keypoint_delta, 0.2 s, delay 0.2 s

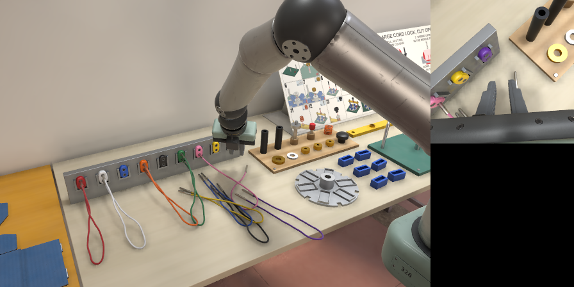R 59 533 905, 10 87 49, 98 0 -20, 19. Camera 606, 0 49 87, 100 0 0

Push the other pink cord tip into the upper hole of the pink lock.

R499548503500500500500500500
